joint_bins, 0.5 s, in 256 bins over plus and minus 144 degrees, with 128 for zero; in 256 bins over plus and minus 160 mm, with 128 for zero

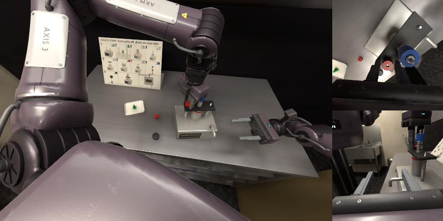R joints 84 44 -114 79 -10 88 -128, 448 -84 182, -57 82 -4, 82 57 0, 64. L joints 129 32 -120 112 -72 28 142, 445 132 214, 0 0 -100, -40 -92 0, 32. Torso joints 762. Base. Camera 119 39 604, 50 32 -81, 53 -85 0

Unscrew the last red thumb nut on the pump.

128 128 128 128 128 128 128 148 132 126 122 129 134 130 74 74 129 128 128 128
